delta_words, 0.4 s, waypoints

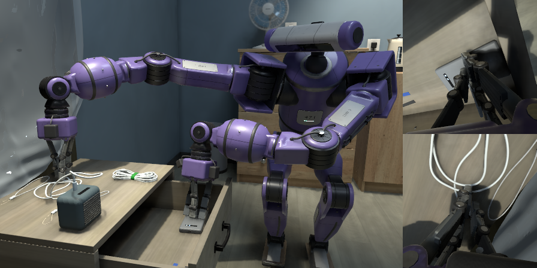R -417 332 923, 0 100 -7, -100 0 -7, 6. L -21 466 934, -11 97 -21, 45 24 86, 5. Camera 894, 0 23 97, 100 0 0

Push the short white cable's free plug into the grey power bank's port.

R up 40 tipaway 0 close 6 L left 2 down 4 away 4 cw 3 open 1
